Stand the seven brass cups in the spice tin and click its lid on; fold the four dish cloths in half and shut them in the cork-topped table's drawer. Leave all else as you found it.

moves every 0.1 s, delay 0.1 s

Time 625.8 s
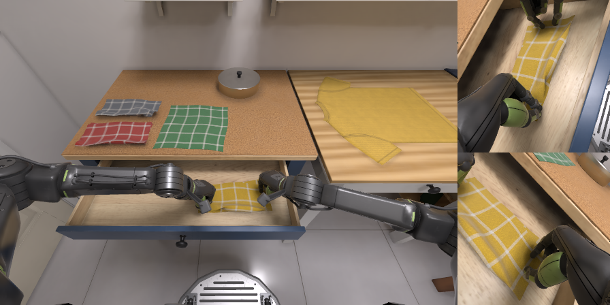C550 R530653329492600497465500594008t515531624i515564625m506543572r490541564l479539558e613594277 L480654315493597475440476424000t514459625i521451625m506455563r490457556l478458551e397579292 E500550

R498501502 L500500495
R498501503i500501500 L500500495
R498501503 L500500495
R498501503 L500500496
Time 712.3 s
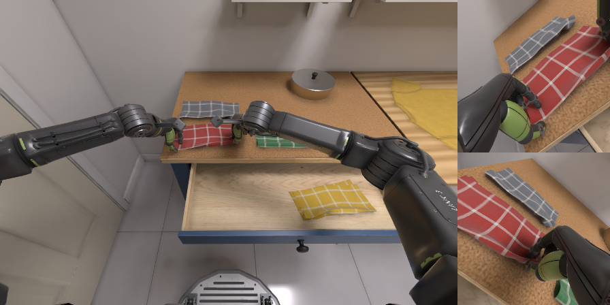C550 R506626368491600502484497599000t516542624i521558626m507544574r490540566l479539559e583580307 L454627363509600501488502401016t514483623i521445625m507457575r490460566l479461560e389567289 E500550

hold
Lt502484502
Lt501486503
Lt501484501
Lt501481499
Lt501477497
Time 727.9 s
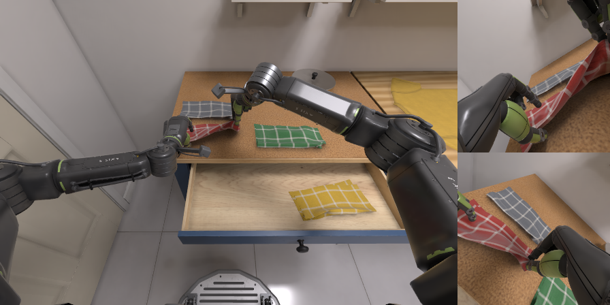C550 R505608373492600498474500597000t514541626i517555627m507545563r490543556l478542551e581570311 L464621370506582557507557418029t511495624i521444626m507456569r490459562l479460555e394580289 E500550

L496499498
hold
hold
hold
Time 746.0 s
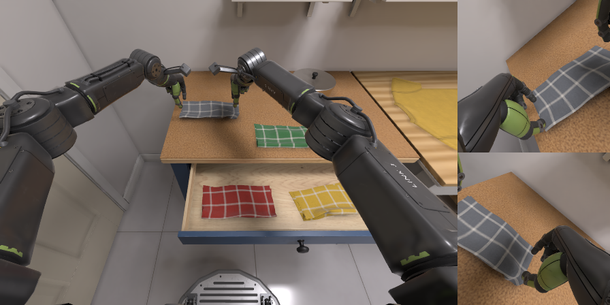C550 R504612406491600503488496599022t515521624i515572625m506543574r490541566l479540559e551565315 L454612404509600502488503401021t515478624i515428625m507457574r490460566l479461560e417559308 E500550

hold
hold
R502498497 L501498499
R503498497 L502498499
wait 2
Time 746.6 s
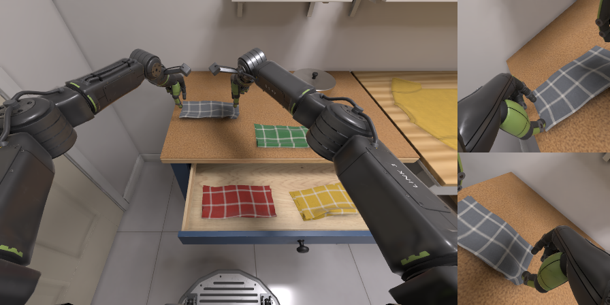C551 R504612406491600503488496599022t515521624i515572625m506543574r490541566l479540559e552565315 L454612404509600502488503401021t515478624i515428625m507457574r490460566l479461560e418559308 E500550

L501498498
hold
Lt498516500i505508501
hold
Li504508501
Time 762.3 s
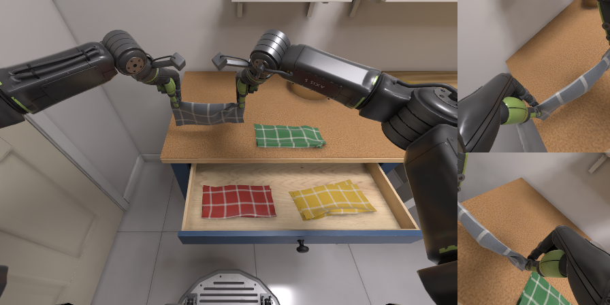C550 R509593374492600499481500598000t514540626i517555627m507545563r490543556l478542551e584555311 L459594373509600499485501401000t514458626i516443627m507455563r490457556l478458551e396549296 E500550

R505499477500498500500 L504499477
R503499481 L503499481
R502499486 L502499486
R502499490 L502499490
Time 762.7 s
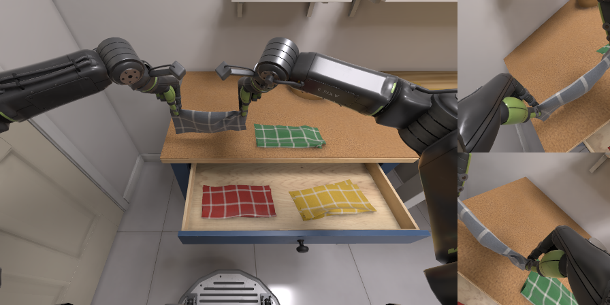C550 R510594366492600499480499598000t514540626i517555627m507545563r490543556l478542551e589555309 L460594365509600499485500401000t514458626i516443627m507455563r490457556l478458551e392549293 E500550

hold
L501499498
hold
R500499499
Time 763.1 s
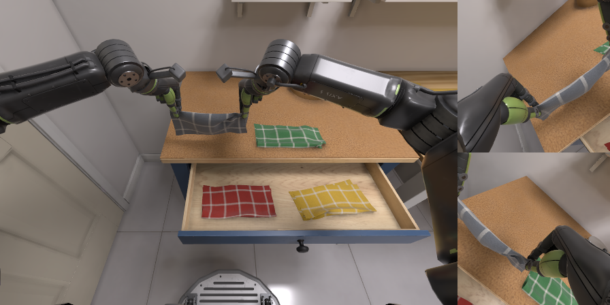C550 R511594364492600499480500598000t514540626i517555627m507545563r490543556l478542551e589555309 L461594364509600499485500401000t514458626i516443627m507455563r490457556l478458551e392549292 E500550

hold
hold
R500499499
hold
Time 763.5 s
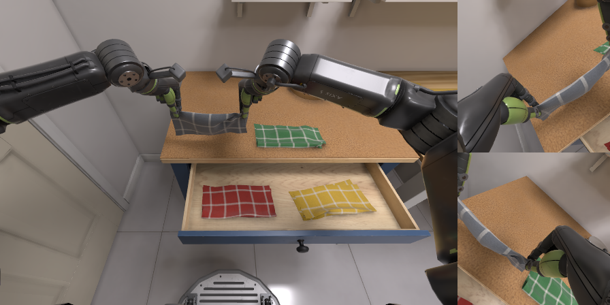C550 R510594364492600499480500598000t514540626i517555627m507545563r490543556l478542551e589555309 L461594364509600499485500401000t514458626i516443627m507455563r490457556l478458551e392549293 E500550

R500499500
hold
hold
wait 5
R502499495 L502499495
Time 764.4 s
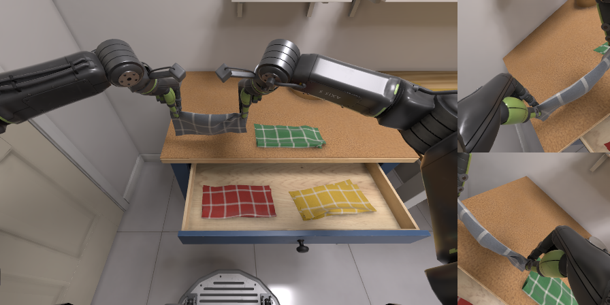C550 R510594365492600499480500598000t514540626i517555627m507545563r490543556l478542551e589555309 L461594364509600499485500401000t514458626i516443627m507455563r490457556l478458551e392549292 E500550

R505499491 L505499490e499497499
R508499485500499500500 L508499485e498496498
R511500480 L511500481
R513501476 L513501477
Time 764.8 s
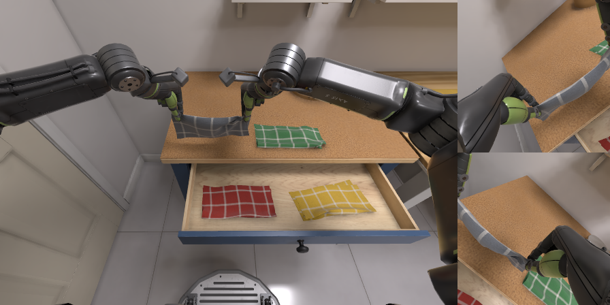C550 R513594359492600499479500598000t514540626i517555627m507545563r490543556l478542551e594556307 L464595358509600499485500401000t514458626i516443627m507455563r490457556l478458551e391548292 E500550

R515500475 L514500474
R515501474 L514500474
R515502474499499500500 L515501474
R515505476 L516505475
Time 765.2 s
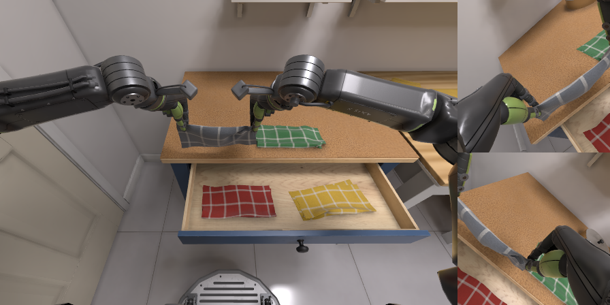C550 R519595349492600499478500598000t514540626i517555627m507545563r490543556l478542551e602556302 L470595348509600499485500401000t514458626i516443627m507455563r490457556l478458551e391548292 E500550

R516508479500499500500 L515509478
R515513484500499500500 L514514484e506502506
R514517489 L513517489
R512520494499498500500 L512519493
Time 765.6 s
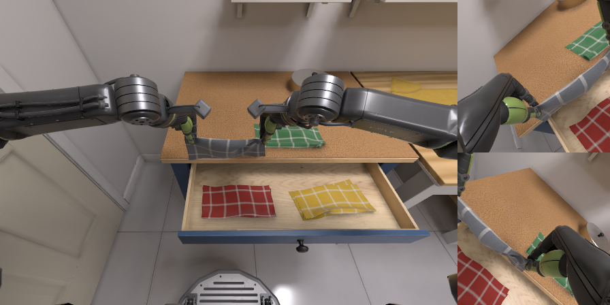C550 R526600342492600498477500597000t514540626i517555627m507545563r490543556l478542551e609559296 L476601341509600499485500401000t514458626i516443627m507455563r490457556l478458551e394550295 E500550

R511521497 L511521497
R510522498500498500500 L510522499
R510522499 L510521499
R510521499501499500500 L510521499
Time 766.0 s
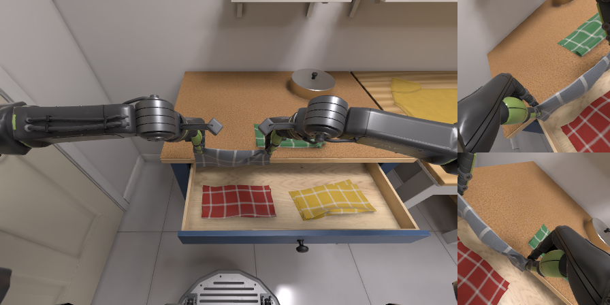C550 R530610341492600498474500597000t514540626i517555627m507545563r490543556l478542551e613563292 L480610340509600499485500401000t514458626i516443627m507455563r490457556l478458551e398555298 E500550

R510521499501499500500 L509521499
R508520499500499500500 L508520499
R507518499500499500500 L507518499
R505516499 L505516499e507506504
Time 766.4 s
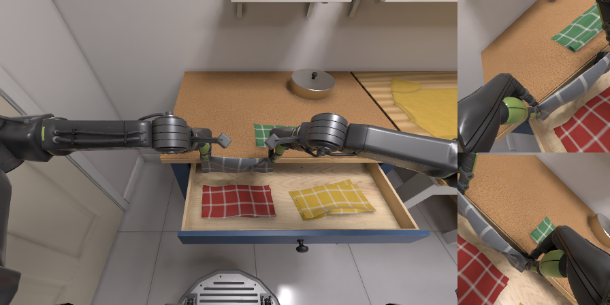C550 R534619341491600498473500596000t514540626i517555627m507545563r490543556l478542551e615567288 L484619341509600499485500401000t514458626i516443627m507455563r490457556l478458551e401561300 E500550

R504515498500499500500 L504514498
R502514497 L502513497
R501514497 L501514496
R500514497500499500500 L500514497
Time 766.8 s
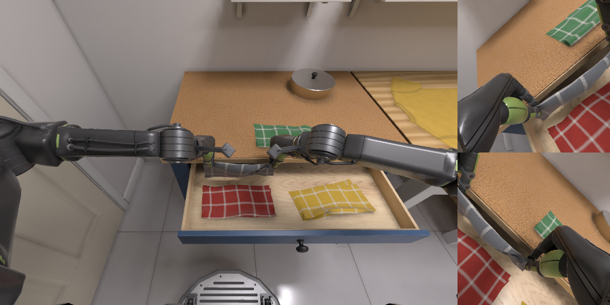C550 R535625341491600498472500596000t514540626i517555627m507545563r490543556l478542551e616570287 L485626340509600499485500401000t514458626i516443627m507455563r490457556l478458551e403563301 E500550

R500514497 L500514497
R500514496 L500513496
R500514495501499500500 L500513494
R500514493 L499513492500501500500
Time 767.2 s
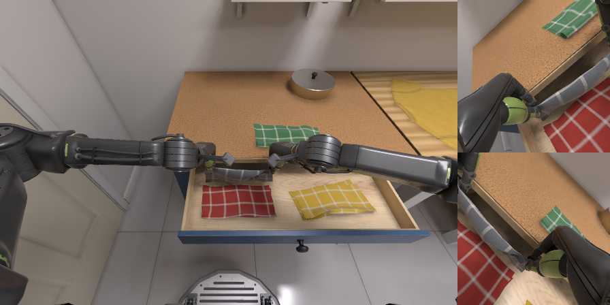C550 R535632339491600498471500596000t514540626i517555627m507545563r490543556l478542551e616573286 L485632338509600499485500401000t514458626i516443627m507455563r490457556l478458551e403568301 E500550

R500513491500499500500 L499513490
R499512490500498500500 L499511490
R499510490 L500511489
R499510489500498500500 L500511488
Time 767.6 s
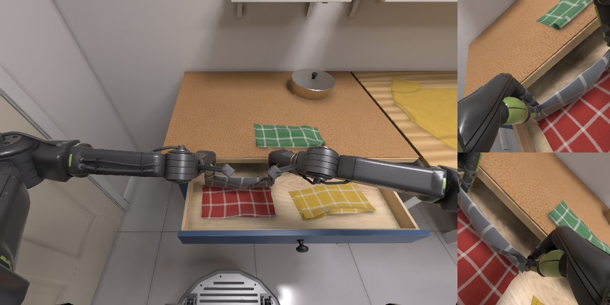C550 R535638336491600498469500595000t515540626i517555627m507545563r490543556l478542551e617575284 L485637334509600498484500401000t514458626i516443627m507455563r490457556l478458551e403572300 E500550

R500509489 L500510488500501500500e500504499
R500509488500499500500 L499509488
R500509488500499500500 L500509488
R500509489500498500500 L500509488
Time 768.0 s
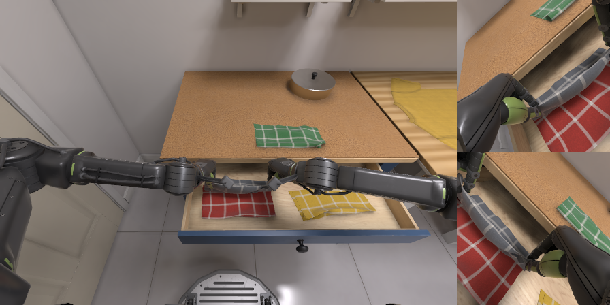C550 R535642331491600497467500594000t515540626i517555627m507545563r490543556l478542551e618578282 L485642330509600498483500401000t514458626i516443627m507455563r490457556l478458551e403574299 E500550

R500507489 L500508488500501500500
R499506489500499500500 L500507489
R499507489500499500500 L499507488
R500507489500499499500 L499507488
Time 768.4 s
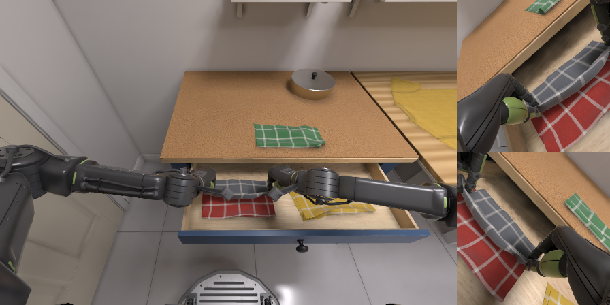C550 R535645327491600497465500594000t515540626i517555627m507545563r490543556l478542551e618579280 L486645326508600498483500402000t514458626i516443627m507455563r490457556l478458551e403577298 E500550

R500507488500499499500 L499507488500501500500
R500506488500499500500 L500507488
R500505489500498500500 L500506488
R500505490 L500505490
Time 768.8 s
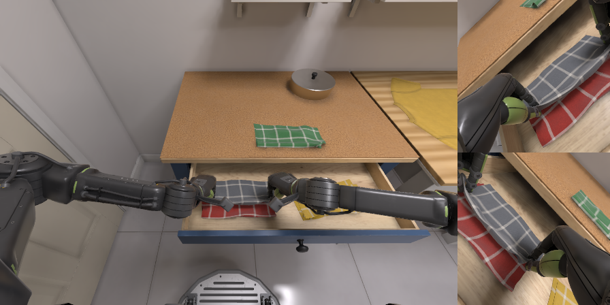C550 R536648323492600497464500593000t515540626i517555627m507545563r490543556l478542551e619580278 L486648321508600498482500402000t514458626i516443627m507455563r490457556l478458551e402580297 E500550

R499504493 L500504492
R499502496
L500500498500501500500
hold
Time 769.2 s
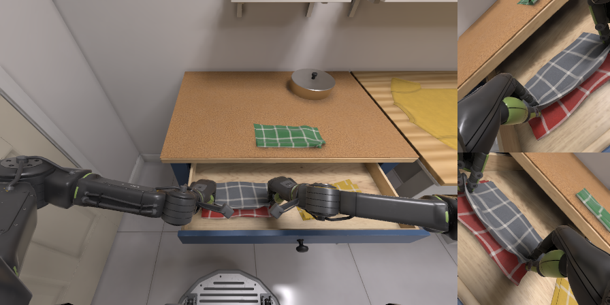C550 R536650321492600497463500593000t515540626i517555627m507545563r490543556l478542551e619581277 L486650318508600498481500402000t514458626i516443627m507455563r490457556l478458551e402582296 E500550

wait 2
R500498499
L499499500
L498499500
Le500497501
hold
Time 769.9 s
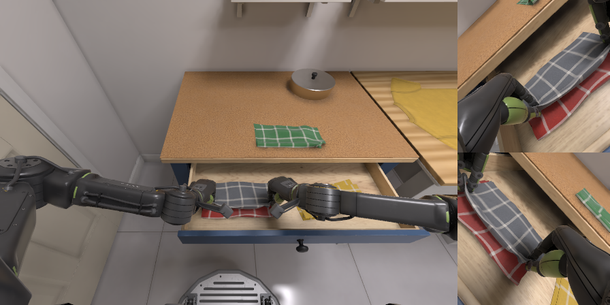C550 R536650320492600497463500593000t515540626i517555627m507545563r490543556l478542551e619581277 L485650318508600498481500402000t514458626i516443627m507455563r490457556l478458551e402582296 E500550

hold
Rt502518494 Li503516495
Rt501510497i500491497m500499503r500499502l500499501 L500498499t502492498i502509497m500500502r500501502l500501501
R499498499t501494499i499505499m500498507r500499503l501499503 Lt501508500i500495499m500501503r500501504l501503503
R499497498t501483498i498516499m500499507r500498508l501498507 L500498499t501518499i499486499m500500508r500501506l501502507
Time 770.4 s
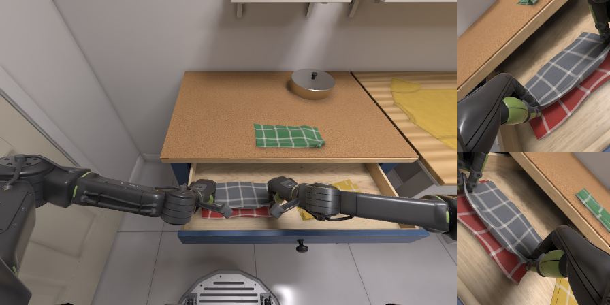C550 R536650320492600497463500593000t514539626i516556627m507544566r490542558l478541552e619581277 L485650318508600498481500402000t514458626i516443627m507455565r490458558l478460552e402581296 E500550

Rt501481498i499519499m500500505r500499505l501498506 L499497499t501521498i499484498m500501506r500501505
R500497499i499514499m500500503 L499497498i499488499r500500502
R500496499t500494500i500504500r500500502l500499502 L499496498t500507499i499495500m500500502r500500502l500500502
R500495498m500500504l500500502 L500496498m500500504r500500502l500500502
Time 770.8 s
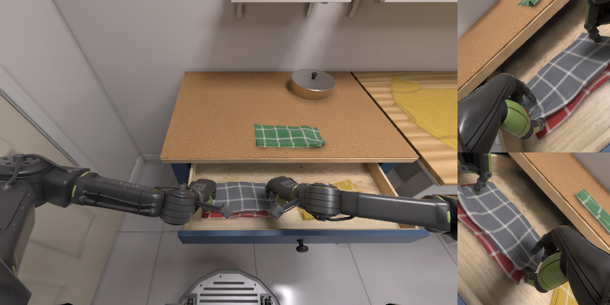C550 R536649320492600497463500593022t515522624i515573625m507544571r490541563l479539558e620581277 L485649318508600498481500402020t515478624i515428625m507456571r490459563l479461558e402581296 E500550

R500494498i500499500r500500502 L500495498
R499493498r500500502 L500494498i500501500m500500502r500500502
R499492498 L499492498
R500491499 L499490498r500501501
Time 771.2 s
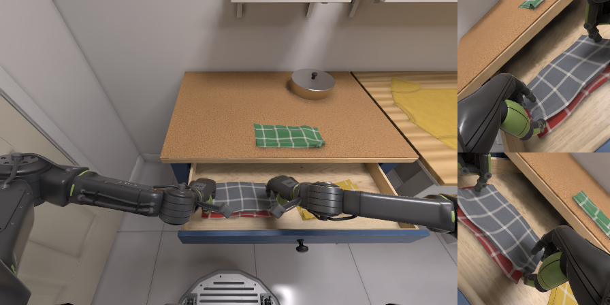C550 R535647320492600497463500593022t515521624i515572625m507544574r490540566l478539560e620580277 L485647317508600498481500402022t515479624i515428626m507456574r490459565l478461560e402580296 E500550

R500490500e502493502 L499488500
R499489501e501492504 L499486503
R499485502500501500500 L498480505
R498482504 L497474507e495481503
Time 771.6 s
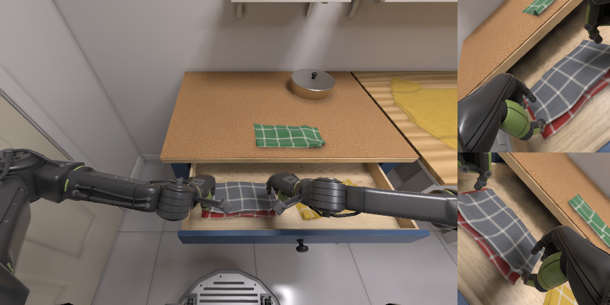C550 R535641320492600497463500593022t515521625i515572625m507544574r490540566l478539560e621577278 L485641318508600498481500402022t515479624i515428625m507456574r490460566l478461560e401576297 E500550

R498482505500501500500 L495470511e494478502
R498485505500501500500 L493472513e492478500
R499491503 L494483508500499500500
hold
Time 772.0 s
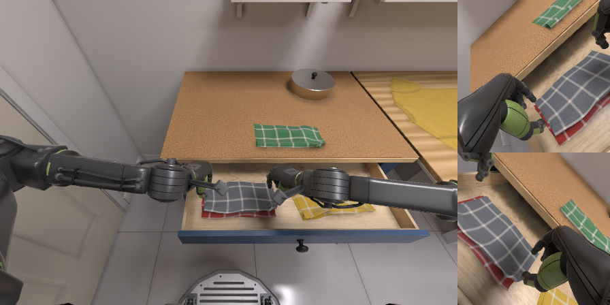C550 R535636322492600497464500593022t515521625i515572625m507544574r490540566l478539560e620575279 L483630323508600498481500402022t515479624i515428625m507456574r490460566l478461560e398568297 E500550

L499499499
R500499499 L500499500
R499498499 L499497502
R499495502499501500500 L491486511
R498492504 L483474521500499500500
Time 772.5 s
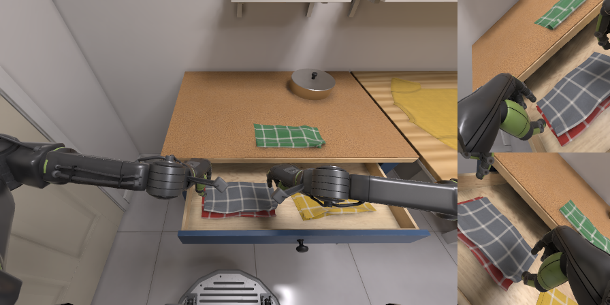C550 R535635322492600497464500593022t515521625i515572625m507544574r490540566l478539560e620574280 L482629324508600498482499402022t515479624i515428625m507456574r490460566l478461560e397566296 E500550

R498491506499501500500 L479468527
R498492506499501499500 L477467529500499500500
R498493506499501499500 L475469531501498500500
R498493506499501500500 L473474533e488483489
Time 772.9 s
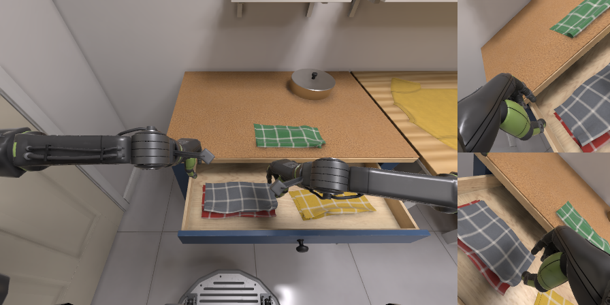C550 R534632325493600495466502594022t515521625i515572625m507544574r490540566l478539560e619573282 L473616336508600498483500401022t515479624i515428625m507456574r490460566l478461560e390558291 E500550

R498494507499501500500 L471483535501498500500e489488490
R498495507499501499500 L470490536e490494491
R498496506 L468497536501498500500e492499493
R499496506500501500500 L468501536e496501496
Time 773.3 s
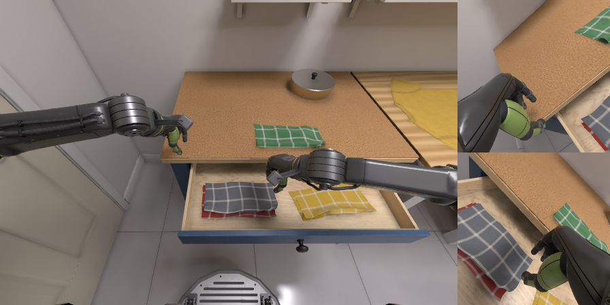C550 R533631328493600493467504594022t515521625i515572625m507544574r490540566l478539560e617572284 L460611351509600499486501401021t515479624i515428625m507456574r490460566l478461560e386555287 E500550

R499498505 L471503532501499500500e498502498
R499498505499501500500 L475502527501499500500e498501499
R499498504 L480501522502499500500e500501500
R500498502 L484500518
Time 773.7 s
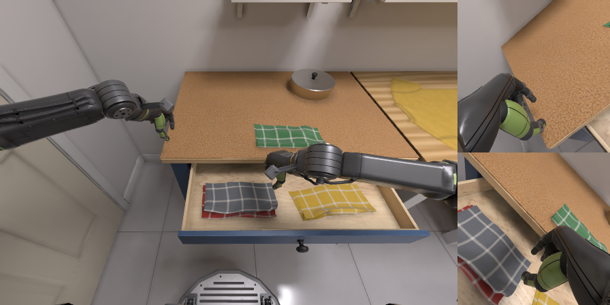C550 R533630331493599492469505595022t515521625i515572625m507544574r490540566l478539560e616572286 L448612364509600500487502401021t515479624i515428625m507456574r490460566l478461560e386555287 E500550

R500498501 L489500512501499500500
L493500508
R500499500
L499499501
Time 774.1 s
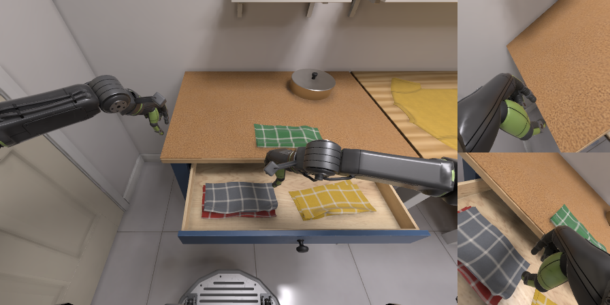C550 R533629331493599492469505595022t515521625i515572625m507544574r490540566l478539560e616572286 L444612369509600502488503401021t515479624i515428625m507456574r490460566l478461560e386555287 E500550

hold
R500499499
hold
hold
L501499498
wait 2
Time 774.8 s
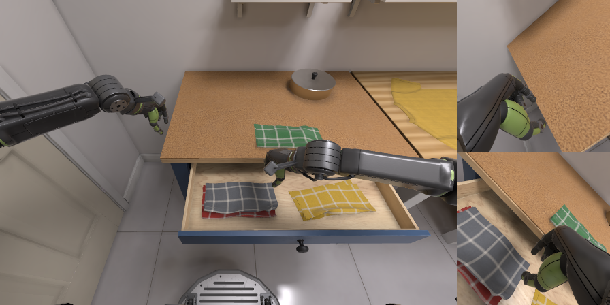C550 R533629331493599492469505595022t515521625i515572625m507544574r490540566l478539560e616572286 L444612370509600502488503401021t515479624i515428625m507456574r490460566l478461560e386555287 E500550

hold
Lt497516500i505509501
Li505508501
Lt498513500i505508501
Li502510499
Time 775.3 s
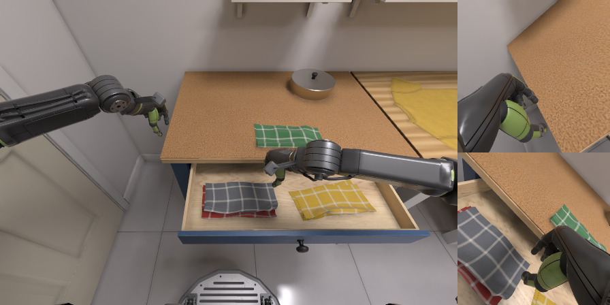C550 R533629331493599492469505595022t515521625i515572625m507544574r490540566l478539560e616572286 L444612370509600502488503401029t513490624i519434627m507456574r490460566l478461560e386555287 E500550

hold
hold
hold
Li500501500
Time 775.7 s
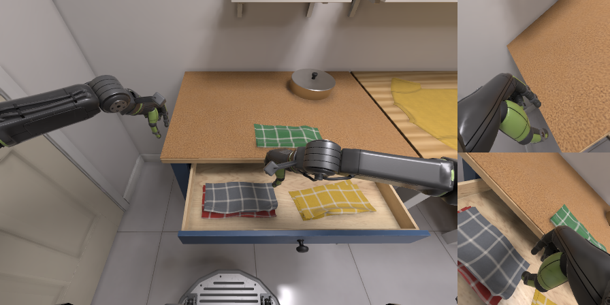C550 R533629331493599492469505595022t515521625i515572625m507544574r490540566l478539560e616572286 L444612370509600502488503401029t513494624i521444626m507456574r490460566l478461560e386555287 E500550

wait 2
Rt498484500i505492501
hold
Ri505492501
Ri502491499
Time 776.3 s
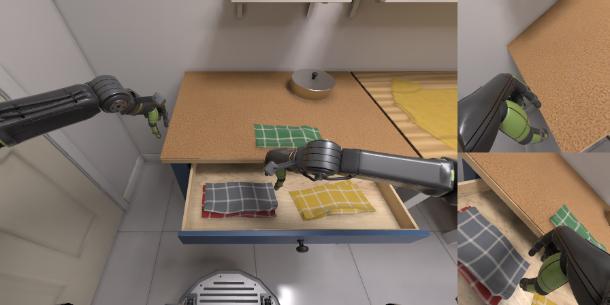C550 R533629331493599492469505595031t513508625i520565626m507544574r490540566l478539560e616572286 L444612370509600502488503401029t513494624i521444626m507456574r490460566l478461560e386555287 E500550

Ri501491499
hold
hold
hold
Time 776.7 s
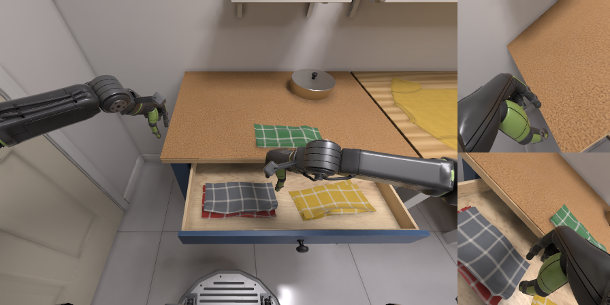C550 R533629331493599492469505595029t513506625i521556625m507544574r490540566l478539560e616572286 L444612370509600502488503401029t513494624i521444626m507456574r490460566l478461560e386555287 E500550

hold
B500498500
B500491500
L501498499 B499480500
B499469501
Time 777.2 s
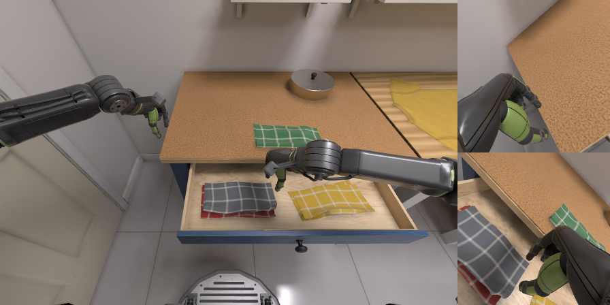C550 R534629331494600492469505595029t513506625i521556625m507544574r490540566l478539560e617572286 L444613370509600502488503401029t513494624i521444626m507456574r490460566l478461560e387555287 E500550

B499460501
B499452500
B499445500
B499440501
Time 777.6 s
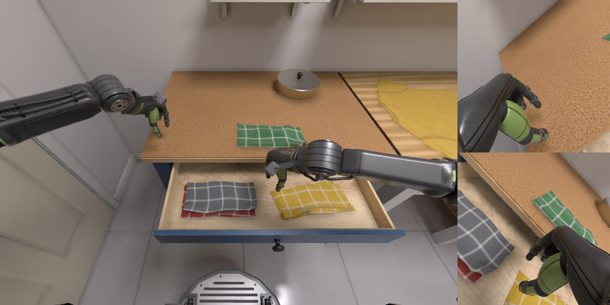C550 R534629331493599492469505595029t513506625i521556625m507544574r490540566l478539560e614572286 L444612370509600502488503401029t513494624i521444626m507456574r490460566l478461560e384555287 E500550

B498437501
B498435501
B498434501
B498436501
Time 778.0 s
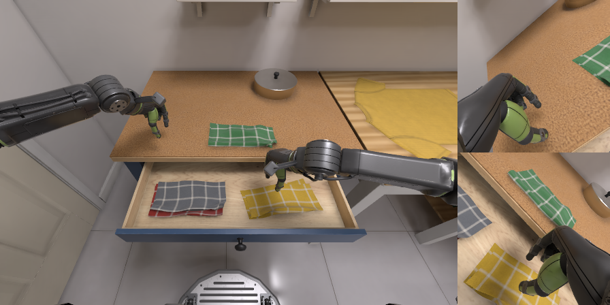C550 R533629331493599492469505595029t513506625i521556625m507544574r490540566l478539560e616572286 L444612370509600502488503401029t513494624i521444626m507456574r490460566l478461560e386555287 E500550

B498439500
B499444500
B499451501
B499458501
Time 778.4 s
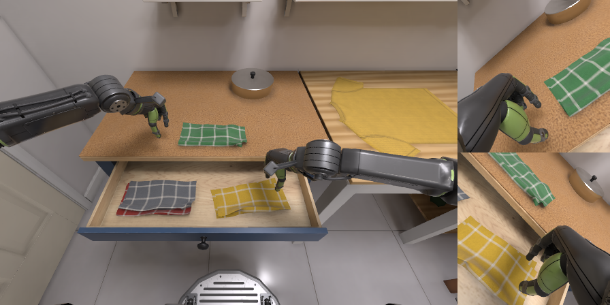C550 R532630331493599492469505595029t513506625i521556625m507544574r490540566l478539560e615572286 L443612370508600502488503401029t513494624i521444626m507456574r490460566l478461560e385555287 E500550

B499466501
B499477500
B500488500
hold
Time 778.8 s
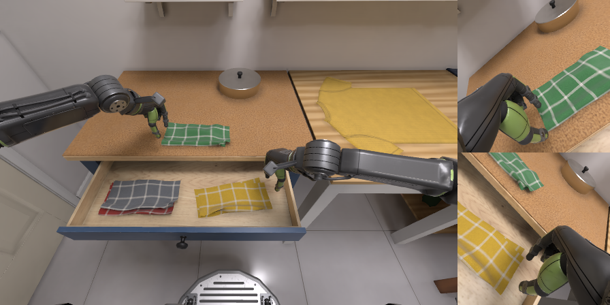C550 R532630331493599492469505595029t513506625i521556625m507544574r490540566l478539560e614572286 L443612370508600502488503401029t513494624i521444626m507456574r490460566l478461560e385555287 E500550

hold
hold
hold
hold
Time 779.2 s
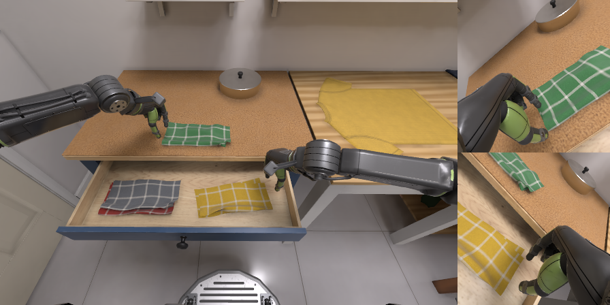C550 R533629331493599492469505595029t513506625i521556625m507544574r490540566l478539560e617572286 L444612370509600502488503401029t513494624i521444626m507456574r490460566l478461560e387555287 E500550

hold
hold
hold
R500504499
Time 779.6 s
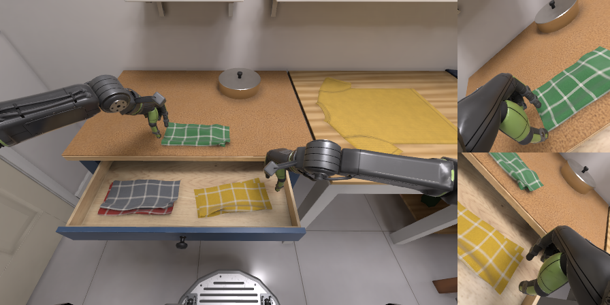C550 R533629331493599492469505595029t513506625i521556625m507544574r490540566l478539560e616572286 L444612370509600502488503401029t513494624i521444626m507456574r490460566l478461560e386555287 E500550

R502511499
R503520500501500500500
R504526500
R504528500501501500500
